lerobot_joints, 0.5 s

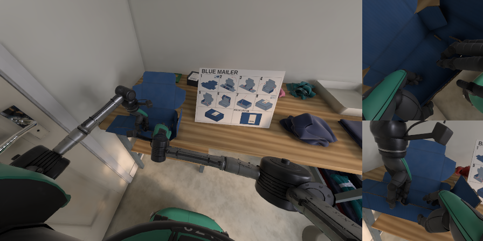R joints 54 1 -89 89 0 -69 110, 425 226 838, 16 46 -87, 99 -7 15, 43, tips 17 47 122, 21 105 124, 4 106 126, -13 107 121, -21 38 54. L joints 33 44 -26 91 50 -95 12, 453 315 826, -54 7 -84, -83 11 55, 62, tips 24 -26 119, 20 -104 125, 3 -101 126, -13 -107 122, -28 -103 103. Torso joints 276. Base. Head 12 42. Camera 118 16 1329, 66 15 -74, 21 -98 -2
{"right_j1.pos": 54.5, "right_j2.pos": 0.9, "right_j3.pos": -88.8, "right_j4.pos": 89.3, "right_j5.pos": -0.2, "right_j6.pos": -69.3, "right_j7.pos": 109.5, "right_grip.pos": 45, "right_thumb_x.pos": 17.0, "right_thumb_y.pos": 47.4, "right_thumb_z.pos": 121.8, "right_index_x.pos": 21.5, "right_index_y.pos": 105.4, "right_index_z.pos": 124.4, "right_middle_x.pos": 4.2, "right_middle_y.pos": 106.3, "right_middle_z.pos": 125.7, "right_ring_x.pos": -12.6, "right_ring_y.pos": 106.9, "right_ring_z.pos": 121.5, "right_little_x.pos": -20.9, "right_little_y.pos": 38.0, "right_little_z.pos": 54.4, "left_j1.pos": 32.7, "left_j2.pos": 44.4, "left_j3.pos": -26.2, "left_j4.pos": 91.0, "left_j5.pos": 49.7, "left_j6.pos": -95.0, "left_j7.pos": 12.0, "left_grip.pos": 65, "left_thumb_x.pos": 24.1, "left_thumb_y.pos": -25.8, "left_thumb_z.pos": 118.7, "left_index_x.pos": 20.5, "left_index_y.pos": -103.9, "left_index_z.pos": 124.8, "left_middle_x.pos": 2.9, "left_middle_y.pos": -101.5, "left_middle_z.pos": 125.8, "left_ring_x.pos": -12.6, "left_ring_y.pos": -106.8, "left_ring_z.pos": 121.8, "left_little_x.pos": -28.1, "left_little_y.pos": -103.3, "left_little_z.pos": 102.8, "t1.pos": 275.5, "forward.pos": 0.0, "left.pos": 0.0, "turn_left.pos": 0.0, "pan.pos": 12.0, "tilt.pos": 42.5}

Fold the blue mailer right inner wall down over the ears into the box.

{"right_j1.pos": 56.1, "right_j2.pos": 1.5, "right_j3.pos": -88.7, "right_j4.pos": 91.9, "right_j5.pos": 0.7, "right_j6.pos": -71.1, "right_j7.pos": 109.6, "right_grip.pos": 46, "right_thumb_x.pos": 17.3, "right_thumb_y.pos": 47.9, "right_thumb_z.pos": 122.4, "right_index_x.pos": 21.5, "right_index_y.pos": 105.7, "right_index_z.pos": 124.4, "right_middle_x.pos": 4.2, "right_middle_y.pos": 106.2, "right_middle_z.pos": 126.1, "right_ring_x.pos": -12.1, "right_ring_y.pos": 106.5, "right_ring_z.pos": 121.3, "right_little_x.pos": -20.6, "right_little_y.pos": 37.9, "right_little_z.pos": 54.9, "left_j1.pos": 33.5, "left_j2.pos": 43.4, "left_j3.pos": -27.4, "left_j4.pos": 88.5, "left_j5.pos": 49.4, "left_j6.pos": -95.7, "left_j7.pos": 11.4, "left_grip.pos": 63, "left_thumb_x.pos": 23.7, "left_thumb_y.pos": -32.2, "left_thumb_z.pos": 116.8, "left_index_x.pos": 20.7, "left_index_y.pos": -105.6, "left_index_z.pos": 124.4, "left_middle_x.pos": 2.0, "left_middle_y.pos": -108.6, "left_middle_z.pos": 125.4, "left_ring_x.pos": -12.1, "left_ring_y.pos": -106.8, "left_ring_z.pos": 121.2, "left_little_x.pos": -27.9, "left_little_y.pos": -104.5, "left_little_z.pos": 102.2, "t1.pos": 275.7, "forward.pos": 0.1, "left.pos": -0.1, "turn_left.pos": 0.0, "pan.pos": 12.0, "tilt.pos": 42.5}
